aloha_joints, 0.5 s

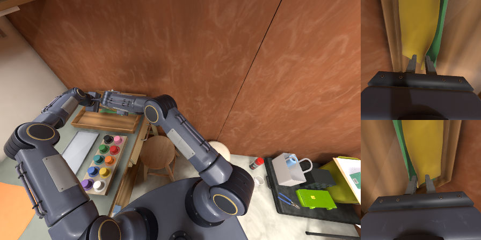R joints -30 80 6 40 -57 64 -9, 682 76 46, 47 -24 -85, 75 -39 53, 22. L joints 13 66 17 43 -20 45 -121, 766 236 46, 47 -25 -85, -75 39 -53, 22. Torso joints 469. Base. Camera 44 -24 674, 57 -21 -80, -34 -94 0
[0.230, 1.148, 0.296, 0.749, -0.354, 0.779, -2.117, 0.20, -0.519, 1.399, 0.098, 0.694, -0.994, 1.110, -0.156, 0.20, 0.469, 0.000, 0.000, 0.000]

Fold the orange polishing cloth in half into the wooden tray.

[0.232, 1.112, 0.285, 0.794, -0.360, 0.784, -2.105, 0.20, -0.528, 1.383, 0.109, 0.708, -0.979, 1.131, -0.159, 0.20, 0.469, 0.000, 0.000, -0.001]
